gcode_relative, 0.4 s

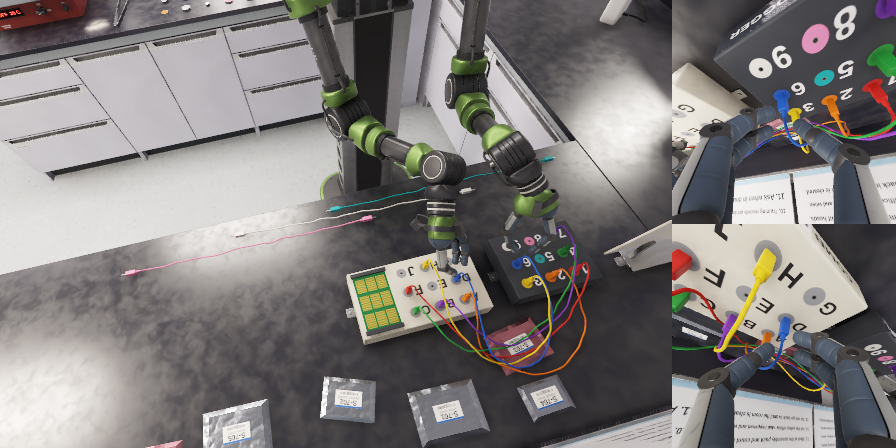R 680 -18 111, 48 25 -84, -66 74 -15, 20, tips 0 -19 145, 12 18 147, -12 18 146. L 680 156 111, 51 -17 -84, 51 85 15, 19, tips 0 19 145, 12 -18 146, -12 -18 147. Base. Camera 973 -334 920, -51 7 -86, 24 97 -6

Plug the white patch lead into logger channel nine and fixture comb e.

T1 G91 G1 X-48.5 Y-17.4 Z43.7 A-3.2 B2.2 C1.9 S20.1
T2 G91 G1 X-46.9 Y-0.9 Z43.8 A3.4 B2.4 C-2.2 S19.3
